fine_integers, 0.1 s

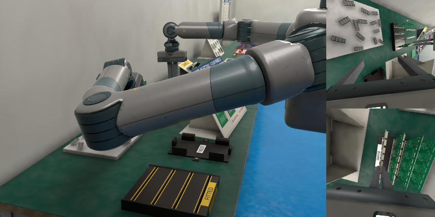R 690 -415 133, -6 -1 -100, 98 16 -7, 8. L 621 -5 134, 11 -70 -71, 11 -70 71, 128. Base. Camera 27 980 516, 44 -85 -30, -89 -46 1
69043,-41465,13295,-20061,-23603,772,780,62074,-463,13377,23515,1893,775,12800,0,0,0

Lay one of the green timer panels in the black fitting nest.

69208,-41148,16261,-20153,-23505,769,0,62039,-451,13411,23514,1891,777,12800,-9,-2,-1
